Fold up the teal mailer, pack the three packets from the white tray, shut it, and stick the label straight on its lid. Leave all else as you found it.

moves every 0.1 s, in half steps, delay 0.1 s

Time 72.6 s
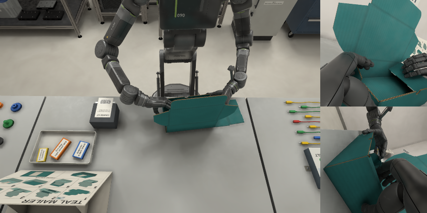C559 R511710360547576455587465534053t515513624i521583625m504580626r488581622l472583609e431676437 L560707376409539483496534594096t515516621i521399626m506398626r493390618l472402605e625693481

hold
Ri500497500
Ri500497500
R498506498498504506500t500505500i500499500m500495500r500495500l500494500
R498512498497510514500i500500501
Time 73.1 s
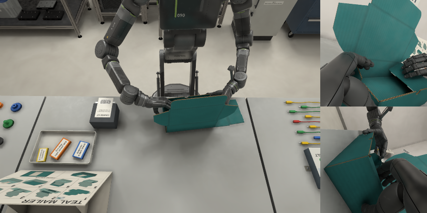C559 R511710360546576454588466533052t515514624i521582625m504579626r488580622l472581609e431676437 L560707376409539483496534594096t515516621i521399626m506398626r493390618l472402605e625693481

R496516498494514522500t500499500m500495500r500495500l500495500 L496516504
R496518498494516526500t500498500m500495500r500495500l500495500 L496512504
R496516496494518526500t501500500i500501500m500499500r500499500l500499500 L498508504
R496516496494518526500t501517498i500494499m500496499l500501500 L498504504
R496514498492516525500t503532492i500485498m500492497r500501500 L500502502
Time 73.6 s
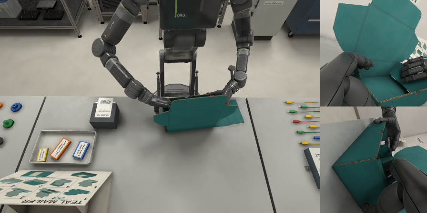C559 R510714360523581446597487522045t515519624i521582626m504575625r488575622l472576609e427673437 L560706377409539483496533594096t515516621i521399626m505398626r492391618l471402606e626693481

R498514498492516525500t504539486i500480496m500489496 L500500502
R500512500495512518500t503529488 L502498502
R504504500498504506500t504525489i499485496m500487497r500496500l500496500 L502496502
R504500502500496496500t503518493i499489498m500487498r500491500l500491500 L500494502t501499500
R502500502501494492500t503517494i500490498m501488498r500490500l500490500 L500494500
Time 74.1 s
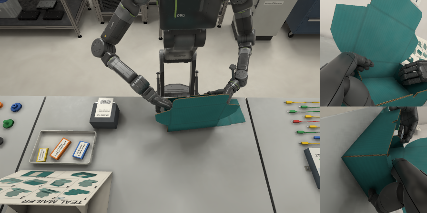C559 R508716359511580441599498515004t516543619i520563623m504562623r488571622l472572609e427673437 L561704377409539484496531595096t514516621i521399626m505398625r490397620l471402606e628692481

R500500500501494492500t503519492i500490497m501487497r500492500l500492500 L500494500e514494493
R500500498501494492500t504521490i500489497m501487496r500494500l501494500
R498502498501494492500t504522489i499488496m500485495r500496500
R498502498501496492500t504523489m500485494r500496500l500497500
R498502498501496492500i499487495m501484493r501493497
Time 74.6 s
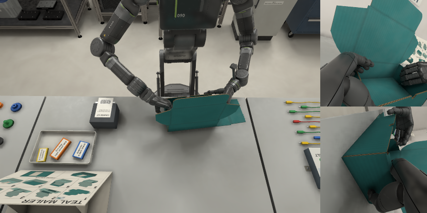C559 R508716360519580442598492520003t515543620i520562623m503561625r487562622l472563609e426673438 L561704377409538484496530595096t515516621i521399626m504398625r488400621l471403606e630691481

R496502496501494492500t504524488r501492497l500498499
R496502496501494492500m501484493l501497499
R496502496501494490500
hold
hold
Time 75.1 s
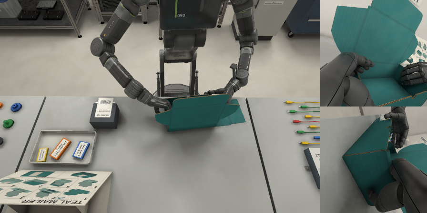C559 R508716359526579444596486525003t516543620i520561623m505560625r488561622l472563609e426673438 L561704377409538484496530595096t515516621i521399626m504398625r488400621l471403606e630691480

R498502498
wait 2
L498500500i500499500m500499500r499502501l501499499
L498500502i500496498m500496499r499497500l501497498
Rt503523489i500488496m500483492 Li500493497m500494498r499494499l501493496
Lm500494498r499493499l501495497
Li501493497r499494499l501492495
